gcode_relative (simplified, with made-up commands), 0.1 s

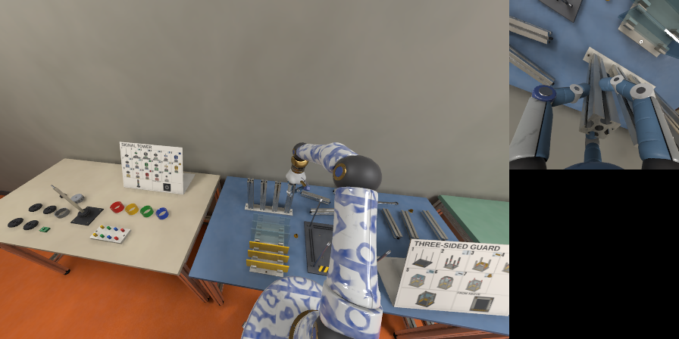R 615 64 187, 0 1 -100, -1 100 1, 18, tips 0 -13 141, 18 5 144, -18 5 144. Base. Camera 23 164 854, 73 12 -67, 16 -99 0

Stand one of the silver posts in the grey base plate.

G91 G1 X0.7 Y0.2 Z6.8 A0.0 B0.0 C0.0 S3.2
